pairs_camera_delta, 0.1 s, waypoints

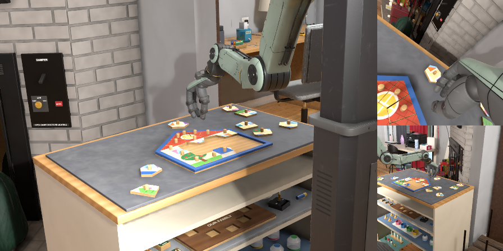R 39 -43 1861, 5 95 30, -58 -22 78, 19, tips 19 37 149, 31 75 150, 8 75 150, -13 48 80. Base. Camera 615, -5 -95 -31

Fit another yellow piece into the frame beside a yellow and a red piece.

position x=-33 y=-3 z=+28 rotation rx=+0.6 ry=+1.8 rz=+0.8 grip=-1 thumb thumb_x=+0 thumb_y=+0 thumb_z=+0 index index_x=+0 index_y=+0 index_z=+0 middle middle_x=+0 middle_y=+0 middle_z=+0 ring ring_x=+0 ring_y=+0 ring_z=-2 | base forward=+0 left=+0 turn_left=+0.0
